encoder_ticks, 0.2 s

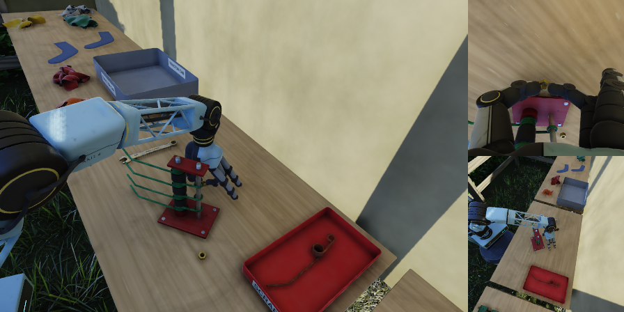R joints -9 33 30 82 -19 68 75, 713 343 40, 4 -2 -100, 83 -56 4, 11, tips 0 -21 158, 30 110 169, 0 13 159, -30 112 167. Torso joints 200. Base. Camera 535 -294 716, 30 71 -64, 94 -33 9
1949,2420,2389,2983,1830,2827,2906,11,0,-21,158,30,110,169,0,13,159,-30,112,167,200,0,0,2048

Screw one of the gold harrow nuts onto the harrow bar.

1989,2402,2448,2945,1822,2891,2759,0,0,-7,150,30,108,170,0,-7,147,-30,104,172,199,0,0,2048
